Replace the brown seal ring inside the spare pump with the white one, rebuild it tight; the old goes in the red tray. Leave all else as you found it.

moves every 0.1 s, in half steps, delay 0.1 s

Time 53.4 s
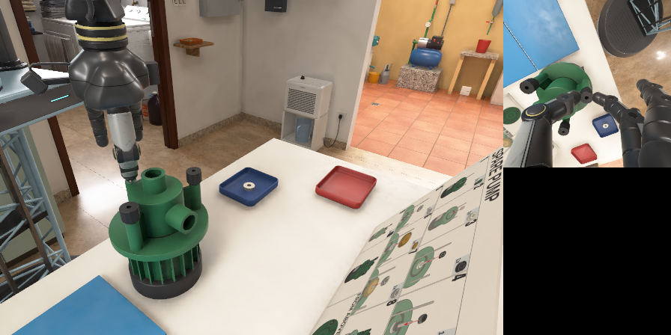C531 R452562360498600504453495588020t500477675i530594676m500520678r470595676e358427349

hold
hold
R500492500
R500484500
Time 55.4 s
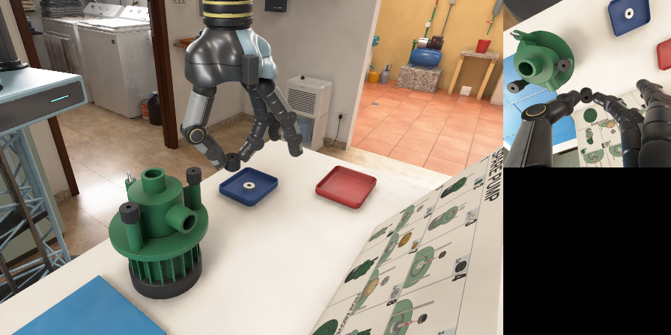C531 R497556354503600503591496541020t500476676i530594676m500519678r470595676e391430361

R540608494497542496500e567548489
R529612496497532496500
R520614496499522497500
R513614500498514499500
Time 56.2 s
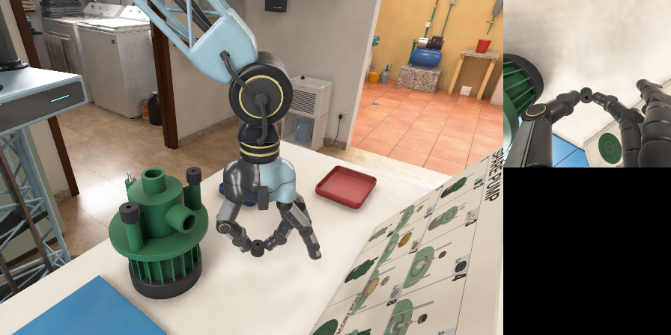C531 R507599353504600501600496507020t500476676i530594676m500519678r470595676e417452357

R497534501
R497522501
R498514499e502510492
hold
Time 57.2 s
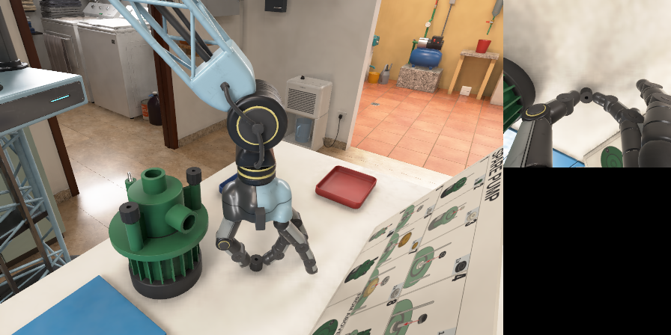C531 R507607353505600501600495507021t500476676i530594676m500520678r470595676e420457355

R500500500500498500500
Rt500499500
Rt500499500m500501500
R500496500t500495500i500504498m500505500r500504498
R500488500500502500500t500493500i500514493m500508500r500516491
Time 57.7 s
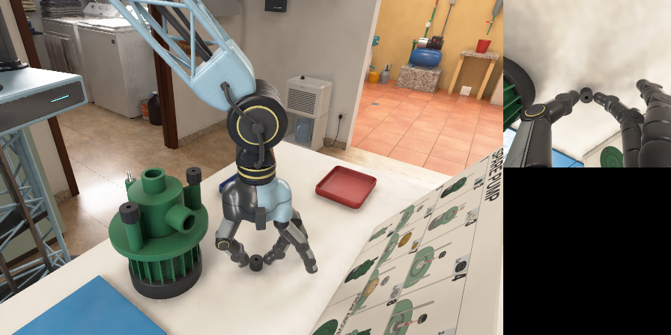C531 R507607353505600501600495508025t500474676i530594676m500522678r470595676e420457355

R500472500t500495500i500522487m500506500r500517491
R500452500t500499500i500521488m500503500r500516490
R498428499500502500500r500514490
R497404501500506500500i500509493r500510492
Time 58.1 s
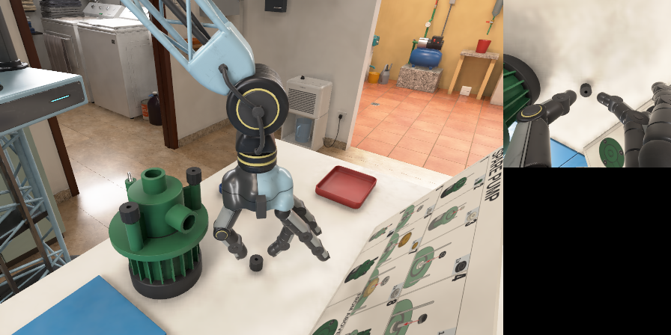C531 R507599353505600500600495507036t500469676i530617663m500528678r470613666e418454356

R496388503500512500500i500505495r500509493
R495380502502518501500i500504496r500504496
R490378502502526501500e450442532
R486376502500540500500r500502498e450440541
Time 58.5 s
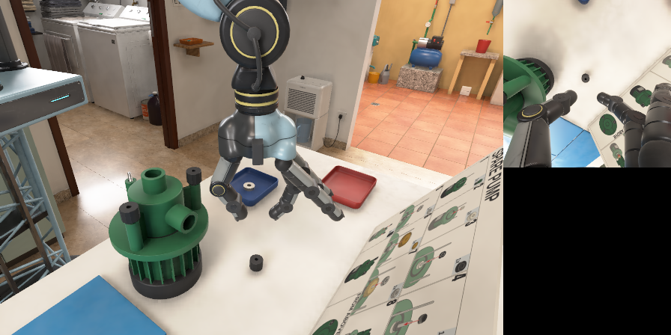C531 R506576353506600500600494497035t500470676i530619662m500528678r470623659e409442362

R482378505500556500500
R477386507500572500500
R472402507500584500500
R470424508498590499500
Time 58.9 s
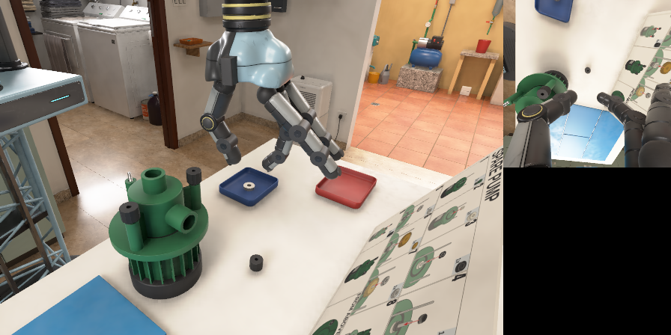C531 R502551354506600497589493455035t500470676i530620661m500528678r470625657e398428373

R470446508498592499500
R472464509497590501500
R472476507497588501500e489484537
R472488507497586501500
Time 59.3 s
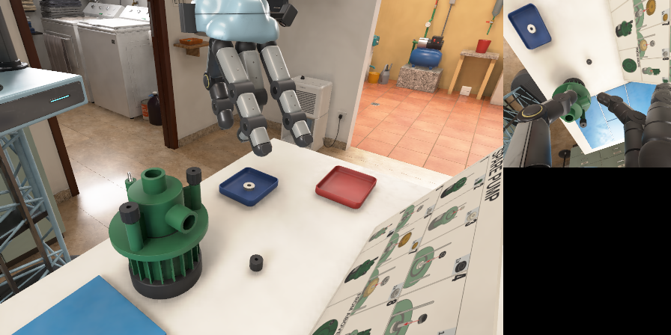C531 R495541356504600493542492410035t500470676i530620661m500528678r470625657e393420386

R471496506497588501500
R472502507497588501500
R474508508497588501500
R472518507497586501500
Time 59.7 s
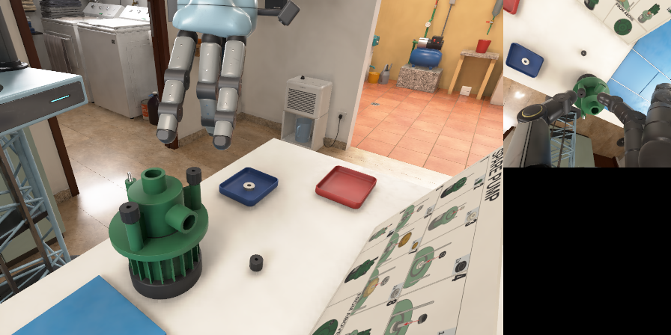C531 R489540357499600491480490403035t500470676i530620661m500528678r470625657e392418393

R472524507497586501500
R470530508498588504500
R471534506498590504500
R473542505498582504500e519508502
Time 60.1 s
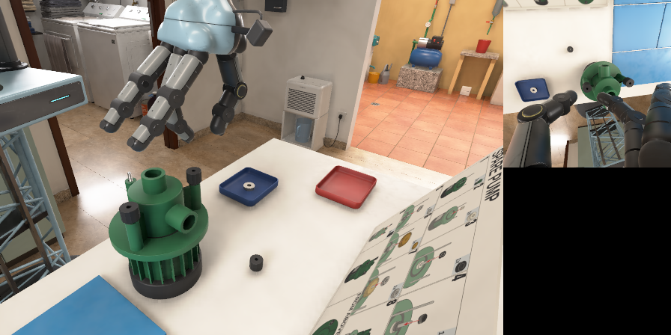C531 R483545359492599493425489434035t500470676i530620661m500528678r470625657e394418397

R478544505499568502500
R486532502499542502500
R493520501499520502500
hold
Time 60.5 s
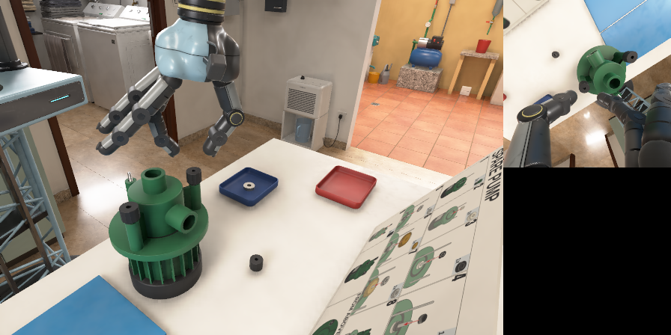C531 R479553360488599496405488471035t500470676i530620661m500528678r470625657e398420397

hold
hold
R500500500
R502502501t500502500m500498500
R502510501501500498500t500503499m500496499r500499501
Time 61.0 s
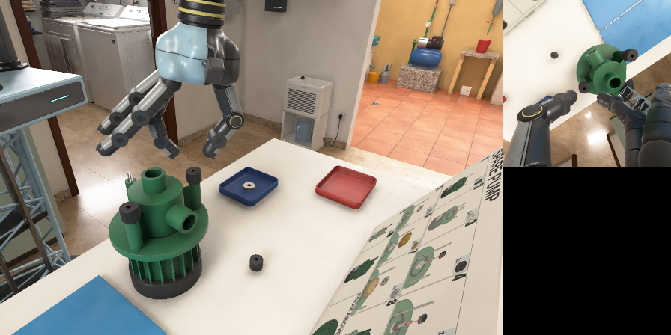C531 R479554360488599496405487472035t500470676i530620661m500528678r470625657e398420397

R500520500t500508498i500502498m500489497r500495504
R500530500t500502499i500505496m500498499r500501500
R500536500t500499500m500502501
R500532500i500505496
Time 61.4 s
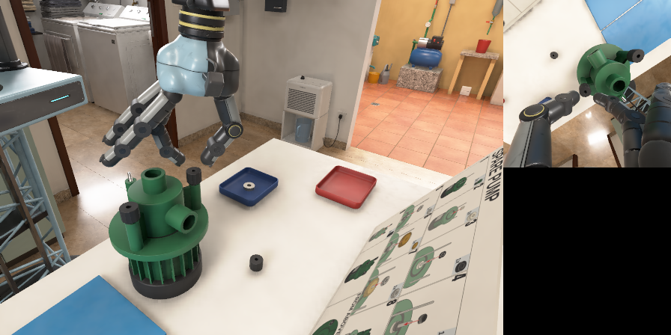C531 R479558360488599497405488472024t500474675i530620661m500522677r470623659e400421397

R498524499t500498501i500504496
Ri500502498
R500504500
hold
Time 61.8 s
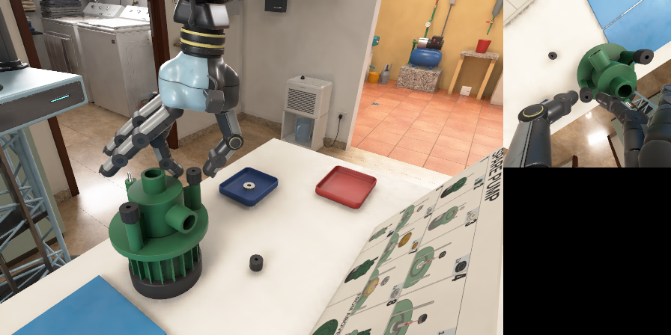C531 R479563360488599497405488472031t500472676i530624657m500526678r470625657e403423396

hold
Rt500502500m500498500
Rt500505500m500495500
Rt500505500
Rt500505500m500495500
Rt500501500m500495500
Rt500503499m500496499
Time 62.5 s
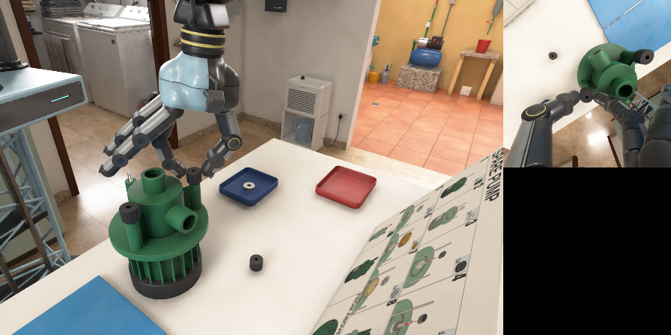C531 R479563360489599497405488472022t500476676i530624657m500521679r470625657e403423396

Rt500507497i500495504m500490496r500495504
Rt500512496i500493506m500483493r500493506
R500500500500494500500t500513495i500493506m500482492r500493506
R500498500500460500500t500513496i500492506m500482493r500492506
R499498502500424500500i500492506r500492506
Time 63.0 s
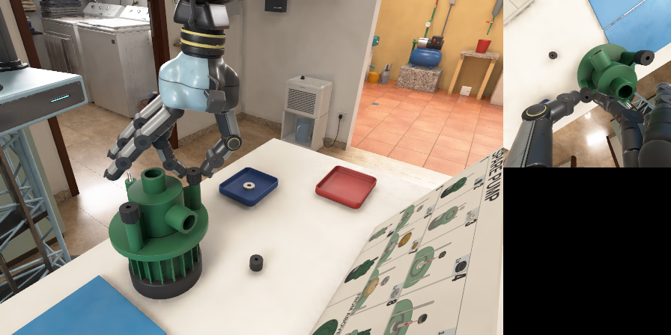C531 R479563360489599496406488468019t500477676i530618663m500519678r470618662e403423396

R499498502500406500500i500492506r500492505
R500498500500404500500i500492505r500492505e474490484
R498498499500402500500i500492505m500482493r500492505
R498498499501402498500i500493504r500492505
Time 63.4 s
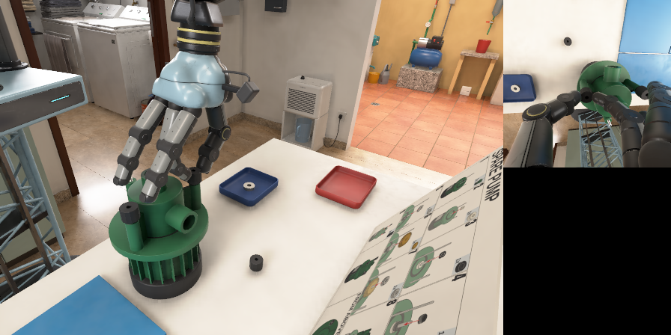C531 R479563360493599490447487416019t500477676i530608670m500519678r470608669e399421394

R498498499503406499500t500513495i500492504r500492505
R498500499503410499500r500491504
R499500497506416501500i500494503r500493504
R499498497510420502500i500495502r500495502e477502454
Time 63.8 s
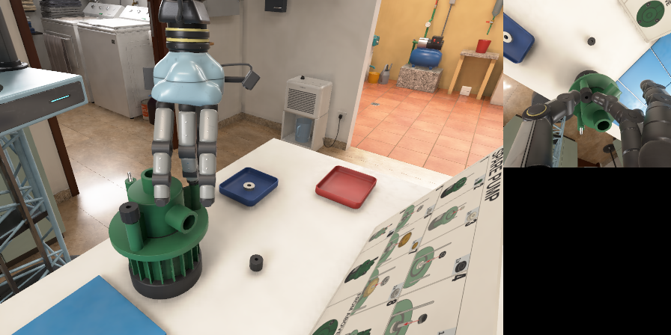C531 R479563360501599489512489401018t500477676i530599674m500519678r470598674e393420390

R502500496512420503500
R502500496510418502500
R501498498505414503500
R501498498504410502500
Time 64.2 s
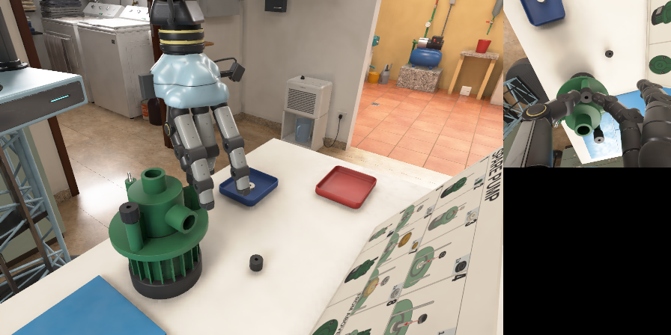C531 R479563360503600496565495424018t500477676i530595676m500518677r470595676e389420381

R501500498502408501500e483510452
R501500498502408501500
R501498498502408501500
R501498498502408501500
